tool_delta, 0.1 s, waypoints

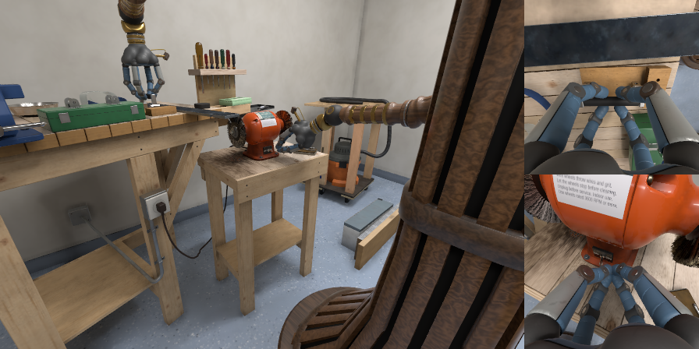R 84 317 1085, -71 57 41, 70 58 42, 3, tips 0 -11 180, 11 0 181, 0 12 181, -10 0 181. L -458 78 1010, 1 100 -1, 100 -1 5, 26, tips 0 23 178, 22 1 177, -1 -23 177, -22 -1 177. Base. Camera 1123, 0 39 92, 100 1 0

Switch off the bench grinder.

R495493525500500500497t500507497i492500496m501492495r509501495 L500501497499500500485t500495498i493497497m503507497r507503497 B500500500
